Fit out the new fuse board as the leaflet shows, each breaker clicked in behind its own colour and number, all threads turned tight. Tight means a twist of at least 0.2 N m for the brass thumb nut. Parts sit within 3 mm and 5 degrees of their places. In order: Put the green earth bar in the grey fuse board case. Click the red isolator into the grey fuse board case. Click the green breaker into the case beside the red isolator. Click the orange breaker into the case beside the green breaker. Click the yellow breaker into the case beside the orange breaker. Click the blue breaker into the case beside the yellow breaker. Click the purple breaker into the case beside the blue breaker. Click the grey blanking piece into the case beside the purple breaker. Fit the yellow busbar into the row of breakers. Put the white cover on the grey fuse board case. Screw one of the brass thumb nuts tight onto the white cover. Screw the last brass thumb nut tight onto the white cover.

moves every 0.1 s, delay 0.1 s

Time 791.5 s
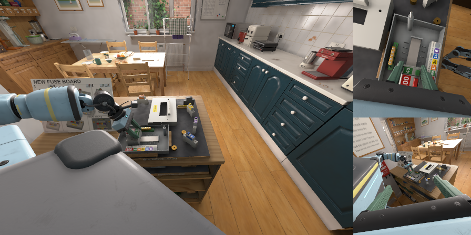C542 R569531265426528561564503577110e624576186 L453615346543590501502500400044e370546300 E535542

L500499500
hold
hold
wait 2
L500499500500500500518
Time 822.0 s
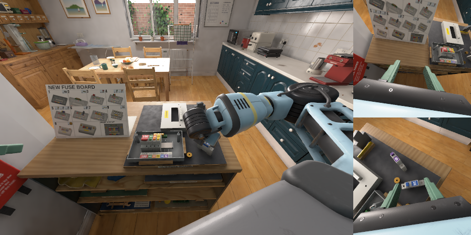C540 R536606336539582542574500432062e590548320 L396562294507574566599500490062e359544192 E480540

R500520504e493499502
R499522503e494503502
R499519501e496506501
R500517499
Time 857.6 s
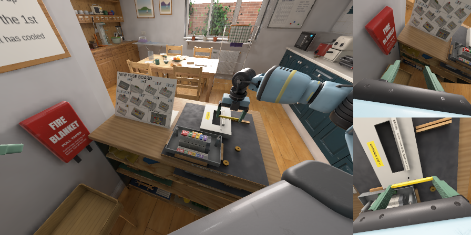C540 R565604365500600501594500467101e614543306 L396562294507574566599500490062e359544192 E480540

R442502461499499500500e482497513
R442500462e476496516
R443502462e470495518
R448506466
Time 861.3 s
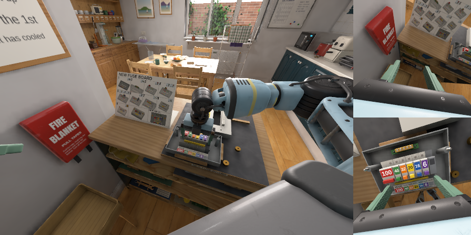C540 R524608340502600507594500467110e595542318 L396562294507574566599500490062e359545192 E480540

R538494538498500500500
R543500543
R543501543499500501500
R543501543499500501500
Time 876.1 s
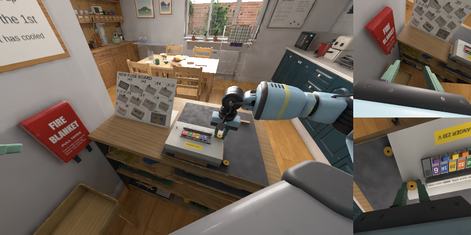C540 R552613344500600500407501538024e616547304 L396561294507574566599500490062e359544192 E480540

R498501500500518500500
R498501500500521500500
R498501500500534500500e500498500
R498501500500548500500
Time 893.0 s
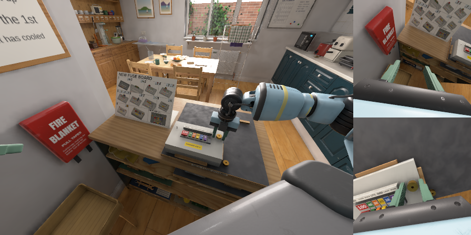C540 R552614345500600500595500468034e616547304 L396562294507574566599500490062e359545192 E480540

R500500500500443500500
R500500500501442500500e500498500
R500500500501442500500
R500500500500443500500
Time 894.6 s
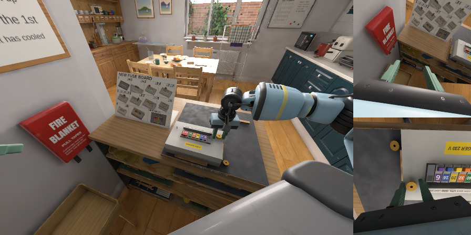C540 R552614345501600500400501497034e616547305 L396562294507574566599500490062e359544192 E480540

R500500500500443500500
R500500500500447500500
R500500500500467500500
R500500500500488500500
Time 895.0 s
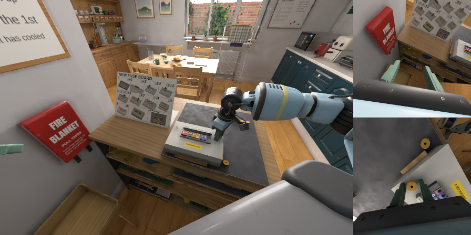C540 R552614344501600499432500427034e616547305 L396562294507574566599500490062e359544192 E480540

hold
hold
R500500500500507500466
R500500500500517500500
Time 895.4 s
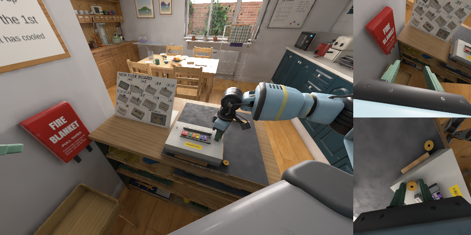C540 R552614344501600499435500424034e616547305 L396562294507574566599500490062e359544192 E480540

R500500500500534500500e500497500
R500500500500549500500
R500500500500556500500
R500500500500557500500
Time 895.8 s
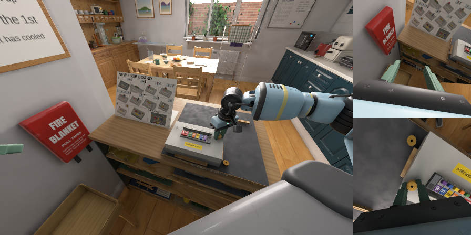C540 R552614345501600500404500472024e616547305 L396562294507574566599500490062e359544192 E480540

R499500500500558500500e500498500
R499500500500558500500
R499500500500557500500
R499500500500557500500
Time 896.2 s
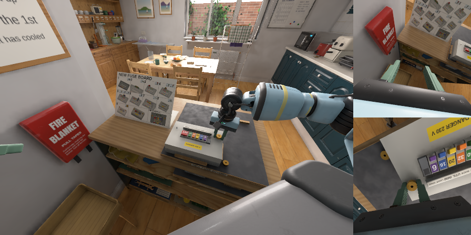C540 R552615345501600500417501556024e616547305 L396562294507574566599500490062e359544192 E480540

R498500500500558500500e499499501
R498500500500558500500
R498500500500557500500
R498500501500557501500e500499500
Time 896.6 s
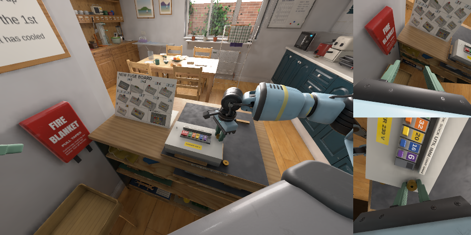C540 R552614344501600500490500600024e616547304 L396562294507574566599500490062e359544192 E480540

R498500501500557501500
R498500501500557501500
R498500501500558501500
R498500502500558501500e499498501
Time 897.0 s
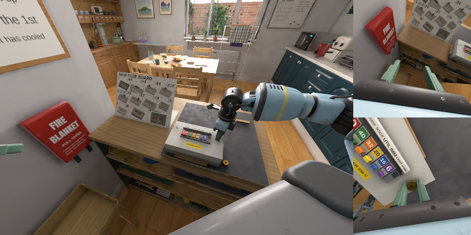C540 R552615344501600500570500572024e616547304 L396562294507574566599500490062e359544192 E480540

R498500502500557501500
R498500502500557501500
R498500502500558501500
R499500502500558501500e498499501
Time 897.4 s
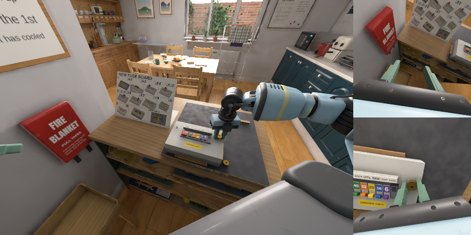C540 R552614344501600500600499493024e616547304 L396561294507574566599500490062e359544192 E480540

R499500502500557501500
R499500502500557501500
R499500502500558500500
R500500502500558500500e500498500
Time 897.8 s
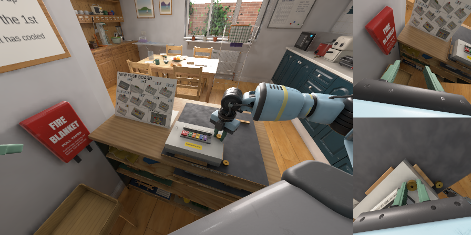C540 R552615344501600499567499426024e616547305 L396562294507574566599500490062e359544192 E480540

R500500501500558500500
R500500501500554500500
R500500501500533500500
R500500501500511500500
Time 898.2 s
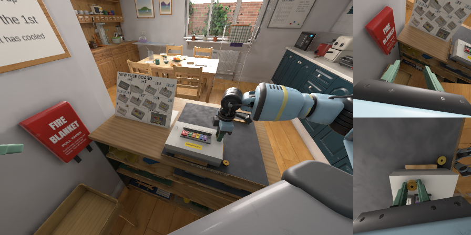C540 R552615344500600500482500402024e616548304 L396562294507574566599500490062e359544192 E480540

hold
hold
R500500500500493500510
R500500500500484500500
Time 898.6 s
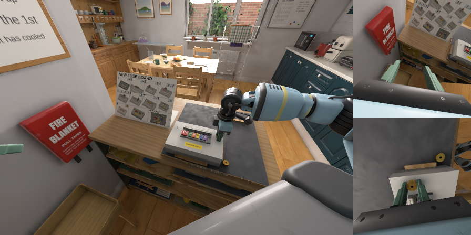C540 R552615345500600500479500402024e616548305 L396562294507574566599500490062e359544192 E480540

R500500500500468500500
R500500500500452500500e500497500
R500500500500446500500
R500500500500444500500
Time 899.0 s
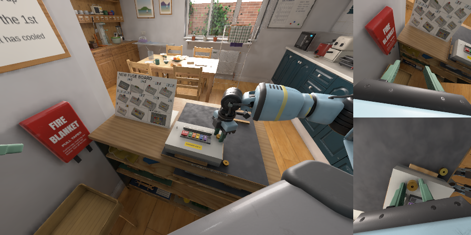C540 R552615344500600500524499403034e616548305 L396562294507574566599500490062e359544192 E480540

R500501500500444500500
R500500500501445500500e500498500
R500500500501444500500
R500500500500444500500
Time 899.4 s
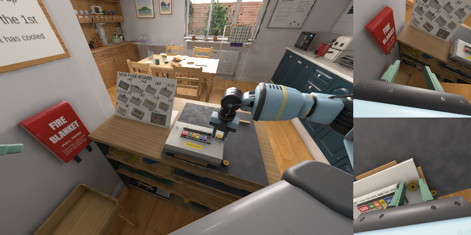C540 R552615344501600500593500464034e616547305 L396562294507574566599500490062e359544192 E480540

R501500500500444500500
R500500500500445500500e500498500
R500500500500445500500
R500500500500444500500
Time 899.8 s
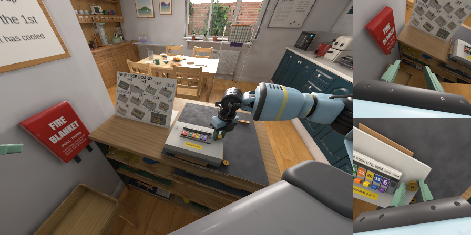C540 R552614344501600500589500545034e616547304 L396562294507574566599500490062e359544192 E480540

R500500500500444500500
R500500500500444500500e500498500
R500500500500444500500
R499500500500444500500
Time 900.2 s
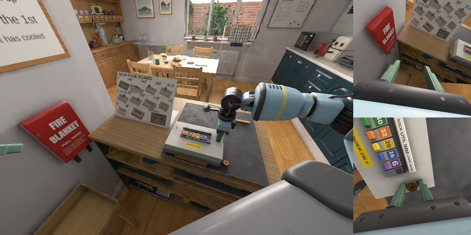C540 R552615344501600500524500597034e616547305 L396562294507574566599500490062e359544192 E480540

R500500500500445500500
R500500500500445501500e500497500
R500500500500444500500
R500500500501448500500
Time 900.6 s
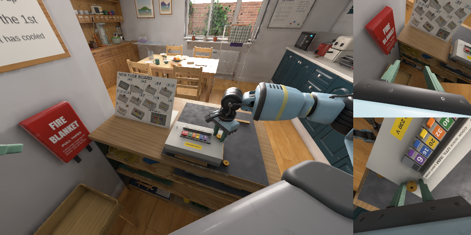C540 R552614344500600499444501583034e616547304 L396562294507574566599500490062e359544192 E480540

R500500500500468500500
R501500500500489500500
R500500500
hold
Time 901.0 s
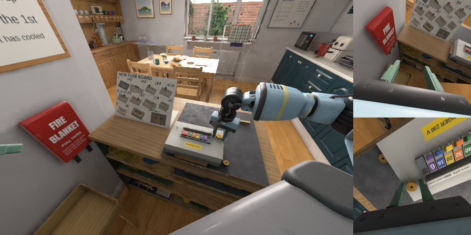C540 R552614344500600500416500554034e616547304 L396562294507574566599500490062e359544192 E480540

R500500500500501500465
R500500500500507500500
R500500500500516500500
R499500501500532500500
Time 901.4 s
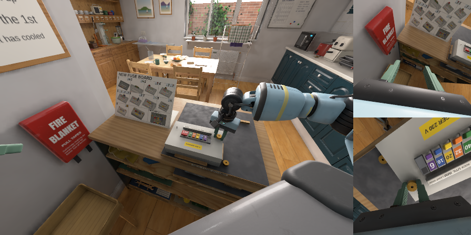C540 R552614344501600500421501561023e616547304 L396562294507574566599500490062e359544192 E480540

R499500501500548500500e500498500
R499500501500555500500
R499500501500556500500
R499500501500556500500
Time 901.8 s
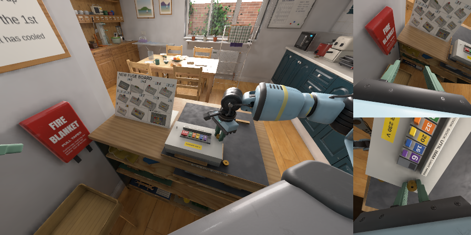C540 R552615344501600500469500595023e616547305 L396562294507574567599500490062e359544192 E480540

R499500501500557501500e500498500
R499500501500557501500
R499500501499554500500
R499500501500542500500
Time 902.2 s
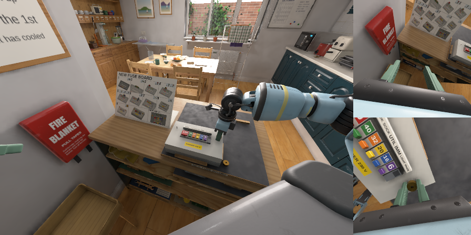C540 R552614344501600500560500580023e616547304 L396562294507574566599500490062e359544192 E480540

R499500501500530501500
R499500501500525501500
R499500501500524501500e500497500
R499500501500524501500
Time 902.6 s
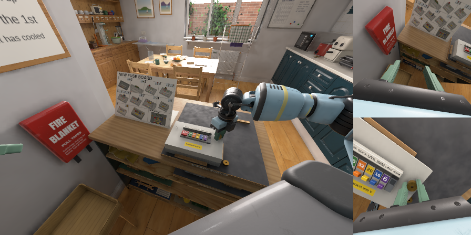C540 R552614344501600499590500544023e616548304 L396562294507574566599500490062e359544192 E480540

R499500501500524500500
R499500501500524500500
R499500501500522501500
R500500500500492500500
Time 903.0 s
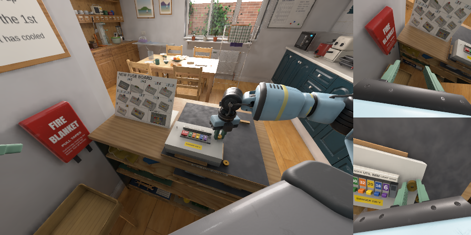C540 R552614344501600499599499514023e616547304 L396561294507574566599500490062e359544192 E480540

hold
hold
hold
hold
R500500500500507500500
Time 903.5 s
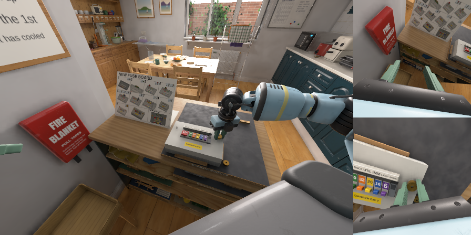C540 R552614344501600499598499521023e616547304 L396561294507574566599500490062e359544192 E480540

R500500500500514500500
R500500500500517500500
R500500500500517500500
R500500500500511500500
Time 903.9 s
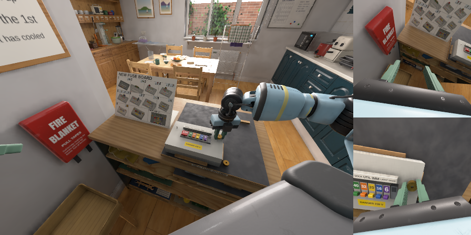C540 R552614344501600499600499502023e616547304 L396562294507574566599500490062e359544192 E480540

hold
R500500500500502500500
hold
R500500500500502500515
hold
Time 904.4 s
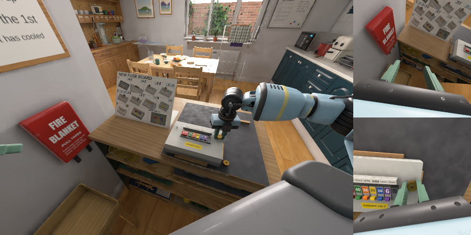C540 R552614344501600499600499497023e616548304 L396562294507574566599500490062e359544192 E480540

hold
hold
R500498500
R500487499
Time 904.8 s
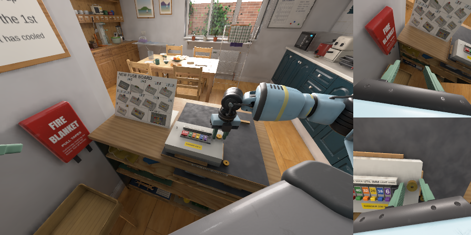C540 R552614344501600499600499495038e616548304 L396562294507574566599500490062e359544192 E480540

R500477496500498500500e503490497
R502477487500487500500e507489493
R504483477500475500500
R506492467500464500500
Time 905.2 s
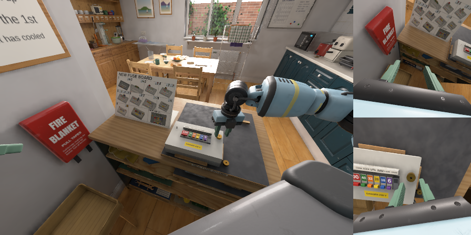C540 R552606340501600500600499509038e618545303 L396562294507574566599500490062e359545192 E480540

R507499460500457500500
R507501458500455500500
R506502462500458500500
R504505474500471500500
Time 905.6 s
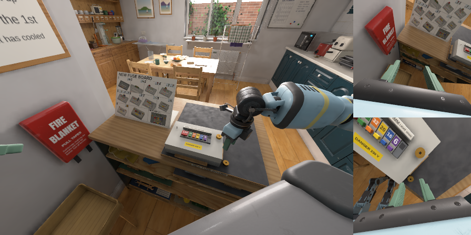C540 R555605323500600500575499566038e625546295 L396562294507574566599500490062e359544192 E480540

R502508486500485500500
R500506495499494500500
R500503498499498500500
hold
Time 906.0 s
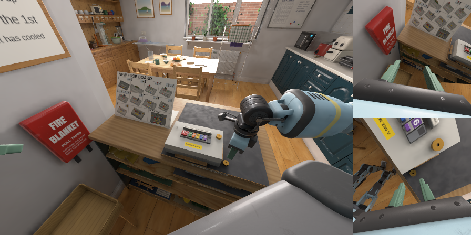C540 R556607318500600500559500581038e628547291 L396562294507574566599500490062e359544192 E480540

hold
hold
R502512502500500500506
R503525504
R502534503
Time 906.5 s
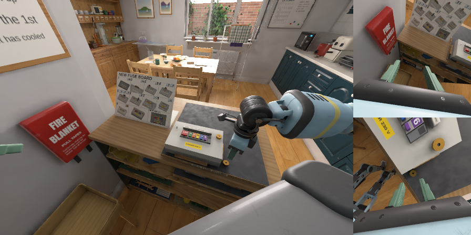C540 R556610318500600500558500581044e628548291 L396562294507574566599500490062e359544192 E480540

R500536501e496506505
R500532500e496504505
R500525500
R500519500
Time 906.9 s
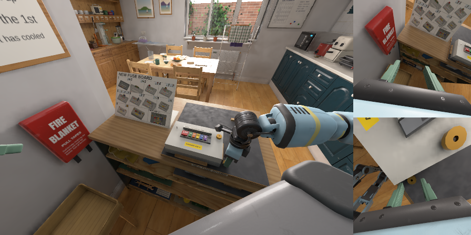C540 R557624318500600500558500581044e627550293 L396562294507574566599500490062e359544192 E480540

R500515500
R500508500
hold
hold
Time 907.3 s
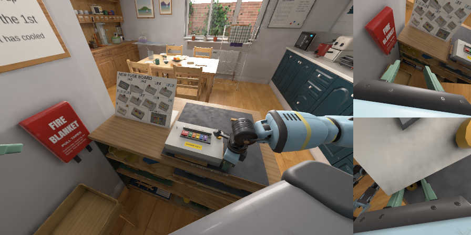C540 R557630318500600500558500581044e626552294 L396562294507574566599500490062e359544192 E480540

R500501500500500500460
R500501500500500500460
R500501500500500500466
hold
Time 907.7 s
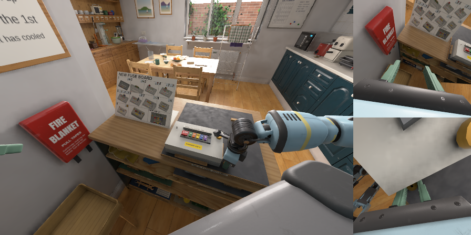C540 R557630318500600500558500581025e626552294 L396562294507574566599500490062e359544192 E480540

R500494500
R500482500
R500467501
R500456500
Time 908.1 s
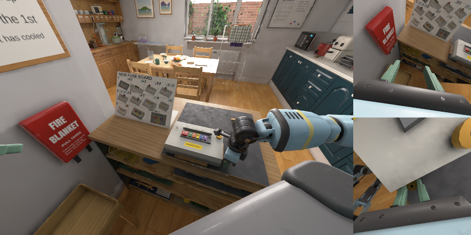C540 R557627318500600500558500581024e626551293 L396562294507574566599500490062e359544192 E480540

R496454503500497500500
R488461509500491500500
R480474515500478499500e484488520
R475488519500462499500e478490525
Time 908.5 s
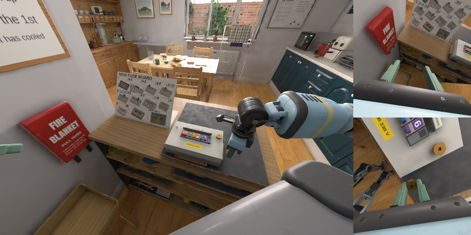C540 R554608320500600500553500585024e626547294 L396561294507574567599500490062e359544192 E480540

R471498523500452500500e473494527
R467501525500449500500e467496529
R464501527501448500500e465496528
R463500528501447501500e465497525
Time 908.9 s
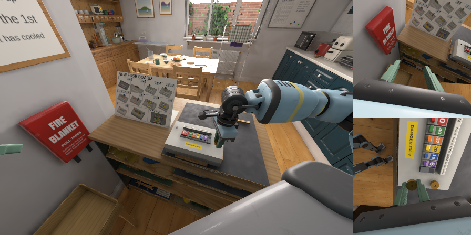C540 R542605330501600500489500599024e614544306 L396561294507574566599500490062e359544192 E480540

R464501528500448500500e463499523
R464500528500448500500e462500521
R463500527501448501500e461500518
R463501527501448501500
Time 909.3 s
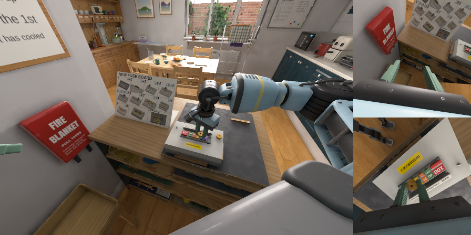C540 R526606342500600499421501562024e598543316 L396561294507574566599500490062e359544192 E480540

R464500527501448500500
R466502527501449500500
R468500525501450500500
R474500520501450500500
